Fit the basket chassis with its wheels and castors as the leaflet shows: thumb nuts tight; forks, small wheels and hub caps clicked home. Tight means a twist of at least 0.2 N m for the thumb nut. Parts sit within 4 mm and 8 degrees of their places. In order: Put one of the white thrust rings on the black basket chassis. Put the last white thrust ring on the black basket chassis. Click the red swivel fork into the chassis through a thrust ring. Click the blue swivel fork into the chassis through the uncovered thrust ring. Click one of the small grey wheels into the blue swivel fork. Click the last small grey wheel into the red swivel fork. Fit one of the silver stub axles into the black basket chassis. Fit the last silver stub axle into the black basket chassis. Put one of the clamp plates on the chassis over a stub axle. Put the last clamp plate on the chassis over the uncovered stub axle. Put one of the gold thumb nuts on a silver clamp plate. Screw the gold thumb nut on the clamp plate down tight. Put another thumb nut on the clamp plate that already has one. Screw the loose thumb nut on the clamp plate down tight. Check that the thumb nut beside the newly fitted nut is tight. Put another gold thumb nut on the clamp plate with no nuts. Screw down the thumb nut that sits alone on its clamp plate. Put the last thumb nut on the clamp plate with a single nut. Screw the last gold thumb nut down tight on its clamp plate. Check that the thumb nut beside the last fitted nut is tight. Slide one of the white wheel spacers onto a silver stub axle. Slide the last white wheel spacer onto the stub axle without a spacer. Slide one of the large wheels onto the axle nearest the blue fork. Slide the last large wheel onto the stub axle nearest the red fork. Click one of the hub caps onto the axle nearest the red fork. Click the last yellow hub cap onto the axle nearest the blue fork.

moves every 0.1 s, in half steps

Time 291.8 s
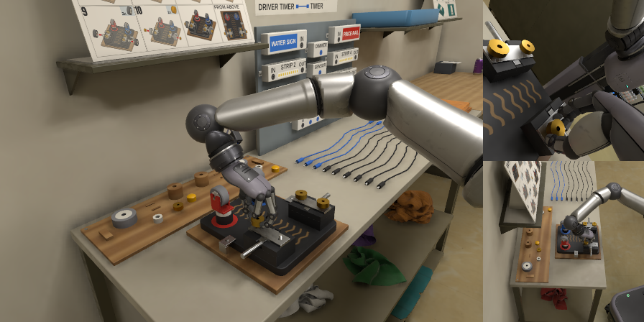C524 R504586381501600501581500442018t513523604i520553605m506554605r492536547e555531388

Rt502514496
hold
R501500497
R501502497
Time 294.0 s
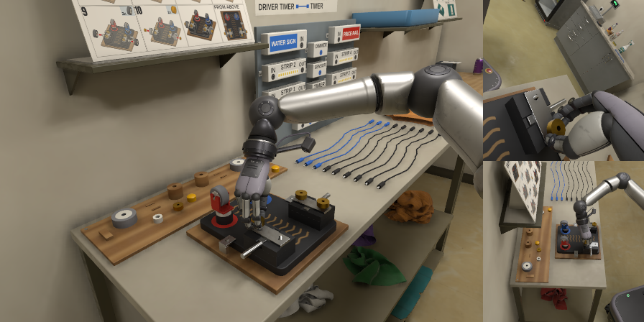C524 R504586381502600501458502409018t513524604i520553605m506555605r492536547e583533395

R499502498497652502500
R498502497498646504500t501512497m499492497
R497502495498642504500
R495502496498638504500e535534498
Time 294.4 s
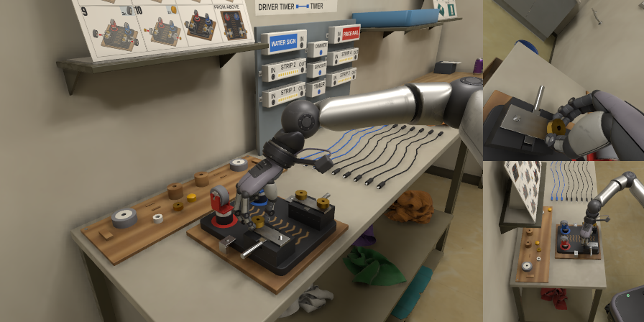C524 R504587381502600500403502476018t513524604i520553605m505555605r492536547e598539395

R496502498499636506500
R496502498501638504500e480472499
R497502499501646504500
R497500499502652503500
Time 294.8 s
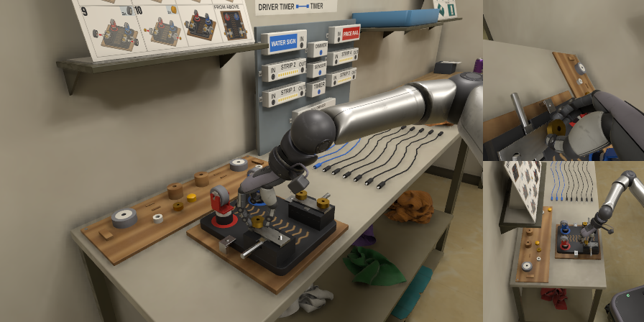C524 R504587381501600498408502539018t512523604i520553605m505555605r492536547e597537395

R497502499502656503500
R497502499502656503500
R498502501504656502500
R499502498504638502500e371444457
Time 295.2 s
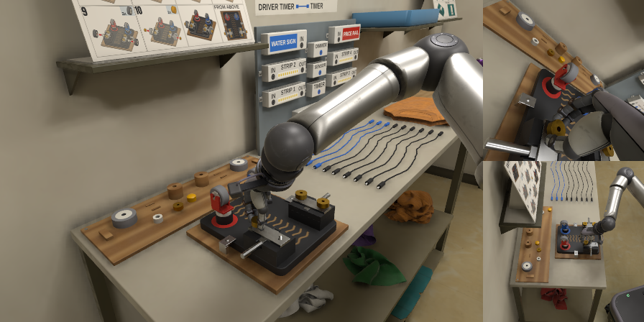C524 R504587381499600498476502597018t512523604i520552605m505554605r492536547e578520390

R499502498504596499500
R498502497503554501500
hold
Rt503514496m500493498
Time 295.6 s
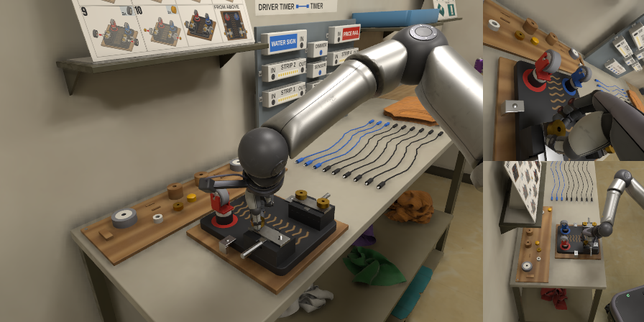C524 R504587381498600500507500600018t512523604i520552605m505554605r492536547e568516386

hold
hold
R501502497t502508498i499497499m500496499
R501500497500492500500t500501500i500499500m500499500
R501500497501454497500t500499500i500501500m500501500
